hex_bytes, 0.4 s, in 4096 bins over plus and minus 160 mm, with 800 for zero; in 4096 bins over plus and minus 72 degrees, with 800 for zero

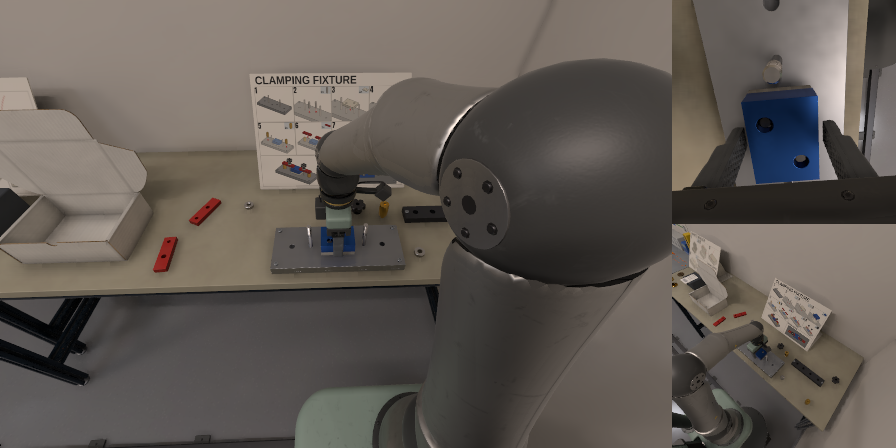R 3 496 399, 0 100 0, 4 0 -100, 68. Camera 547, 0 75 66, 100 0 0

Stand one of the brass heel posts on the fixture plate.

91B8175008048017B062E
